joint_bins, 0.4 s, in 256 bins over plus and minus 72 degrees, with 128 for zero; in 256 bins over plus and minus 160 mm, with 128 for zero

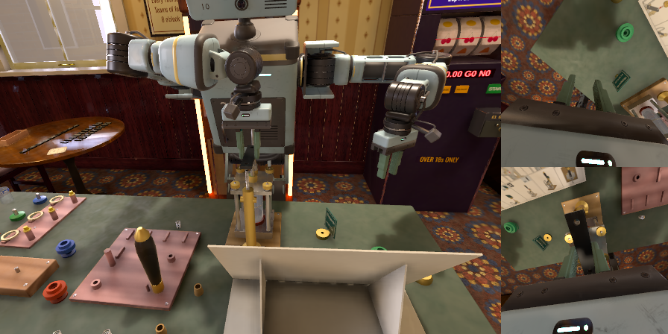R joints 128 6 -98 90 -73 84 83, 436 46 1057, 0 0 -100, -1 -100 0, 27. L joints 111 89 -95 126 87 -86 -110, 345 420 961, 0 0 -100, 54 -84 0, 34. Torso joints 455. Base. Camera 1042 137 1346, -87 -13 -47, -12 99 -5

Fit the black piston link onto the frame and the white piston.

126 128 126 128 126 126 128 0 128 128 128 128 128 128 128 79 128 128 128 128
